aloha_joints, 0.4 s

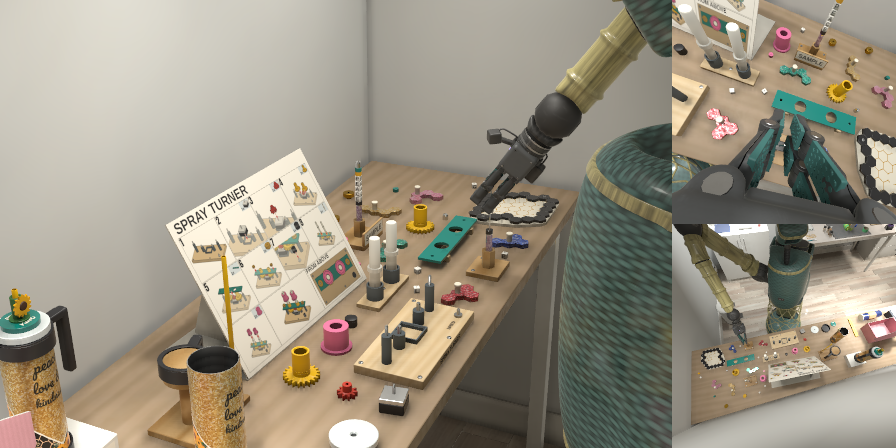R joints 155 26 10 134 50 8 88, 643 -184 163, 48 31 -82, 54 -84 0, 11. Torso joints 553. Base. Camera -673 1050 926, 76 -50 -41, -56 -83 -3
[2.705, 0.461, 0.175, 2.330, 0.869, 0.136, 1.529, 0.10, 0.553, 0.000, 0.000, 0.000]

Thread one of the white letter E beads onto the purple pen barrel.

[2.604, 0.554, 0.237, 2.334, 0.805, 0.246, 1.522, 0.00, 0.553, 0.000, 0.000, 0.000]
